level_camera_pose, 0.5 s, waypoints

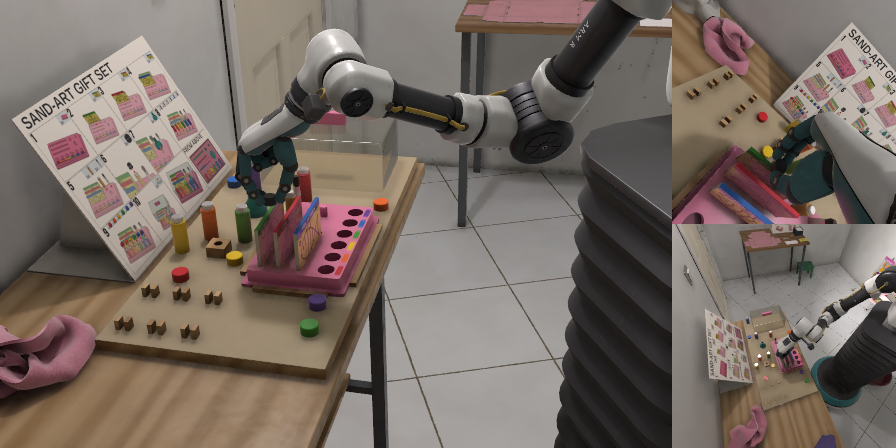R -126 556 1113, -1 100 0, -100 -1 10, 12, tips 15 32 124, 24 59 125, 6 60 125, -10 42 56, -21 40 52. Base. Camera 1541, -2 48 88, 100 5 0
R469639528499600500400499510012t500500500i500500500m500500500r500500500l500500500 B500500500

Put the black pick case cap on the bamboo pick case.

R474644553499600500401499517000t501511497i499494498m499494497r500502499
